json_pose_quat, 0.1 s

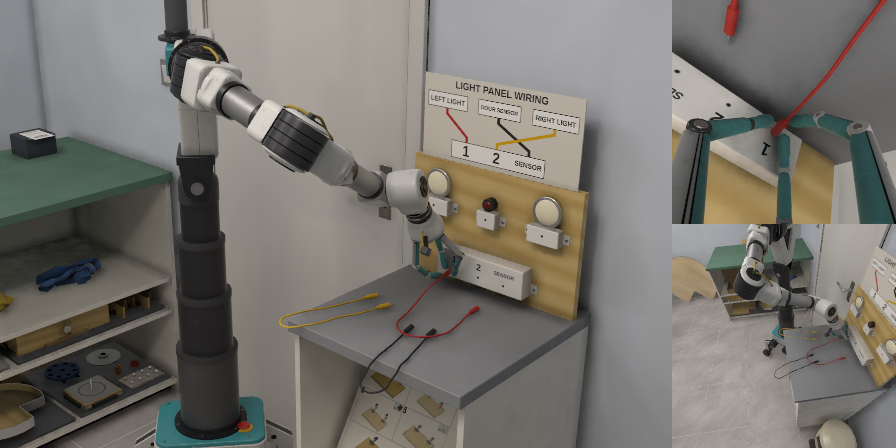R 581 -232 55, 40 36 -84, -72 69 -5, 22, tips 0 -21 198, 15 8 198, -12 7 198. Base. Camera 100 -2185 927, 10 93 -35, 99 -11 0
{"arm": {"position": [0.581, -0.232, 0.055], "rotation": [0.266, -0.384, 0.880, 0.089], "gripper": 0.022, "thumb": [0.000, -0.021, 0.198], "index": [0.015, 0.008, 0.198], "middle": [-0.012, 0.007, 0.198]}, "base": [0.000, 0.000, 0.000]}

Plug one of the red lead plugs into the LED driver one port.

{"arm": {"position": [0.580, -0.235, 0.054], "rotation": [0.362, -0.355, 0.852, 0.129], "gripper": 0.031, "thumb": [0.000, -0.023, 0.199], "index": [0.019, 0.011, 0.199], "middle": [-0.017, 0.010, 0.199]}}
